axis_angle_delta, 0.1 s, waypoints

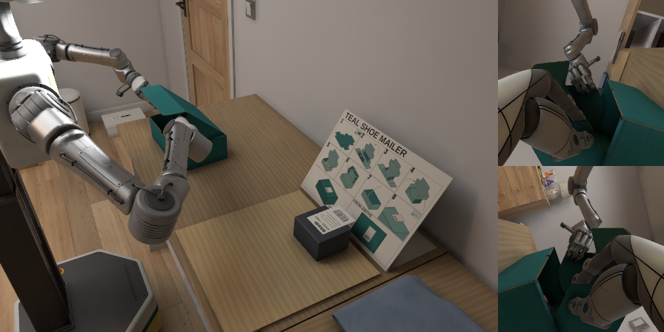R 490 -66 141, 45 64 -63, -40 77 50, 0, tips 17 42 133, 26 59 135, 6 57 136, -11 61 131. L 468 203 139, 55 -55 -63, 27 83 -50, 0, tips 17 -42 134, 20 -59 135, 6 -58 135, -11 -61 132. Base. Camera 143 -1246 857, 37 73 -57, 89 -45 0

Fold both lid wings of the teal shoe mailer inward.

right position: 1.0 0.0 2.1; rotation: -0.54 0.82 -0.16 7.9; thumb: 0.0 3.0 -1.4; index: -0.5 -2.1 -1.0; middle: 0.0 -1.2 -0.6; ring: 0.0 -0.9 -0.4
left position: 1.0 0.2 2.3; rotation: 0.37 0.91 0.17 7.4; gripper: 0.0; thumb: 0.1 -3.3 -1.5; index: 0.1 1.9 -0.9; middle: 0.0 0.8 -0.5; ring: 0.0 1.1 -0.4
base: 0.0 0.1 0.0
